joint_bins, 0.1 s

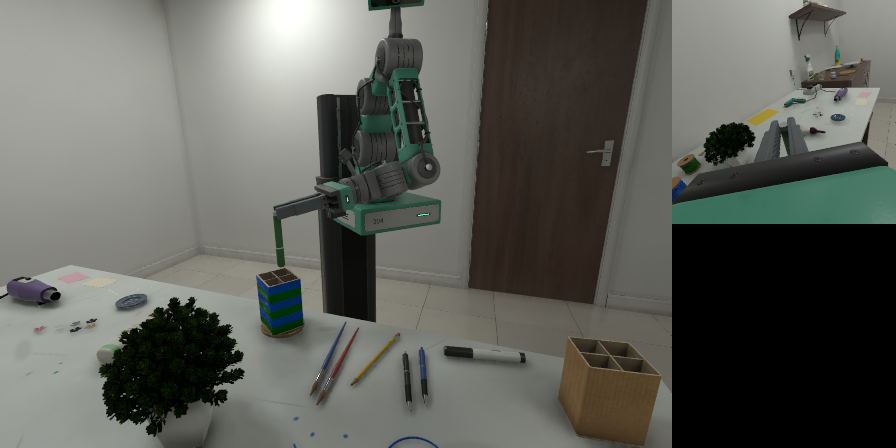R joints 8 14 38 111 79 -4 -108, 351 -375 252, -2 -99 -17, -100 2 0, 15. Torso joints 525. Camera 1009 -512 392, -90 35 -25, 37 93 -4

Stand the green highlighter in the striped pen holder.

128 134 131 124 129 127 134 20 128
